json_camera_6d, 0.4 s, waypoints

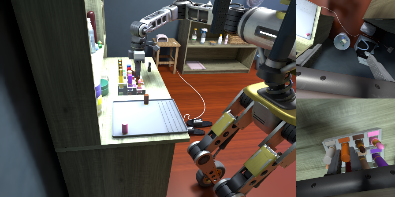R -51 -124 950, -5 85 53, 15 53 -83, 19. L 135 -89 271, -5 85 53, 33 52 -79, 110. Base. Camera 469, 5 -85 -53
{"right": {"position": [-0.051, -0.124, 0.950], "rotation": [0.987, -0.036, 0.158, 0.153, 0.530, -0.834], "gripper": 0.019}, "left": {"position": [0.135, -0.089, 0.271], "rotation": [0.944, -0.135, 0.301, 0.327, 0.517, -0.791], "gripper": 0.110}, "base": [0.000, 0.000, 0.000]}

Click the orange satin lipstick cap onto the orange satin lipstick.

{"right": {"position": [-0.052, -0.108, 0.960], "rotation": [0.987, -0.037, 0.158, 0.153, 0.530, -0.834], "gripper": 0.009}, "left": {"position": [0.135, -0.089, 0.271], "rotation": [0.944, -0.135, 0.301, 0.327, 0.517, -0.791], "gripper": 0.110}, "base": [-0.001, 0.000, 0.000]}
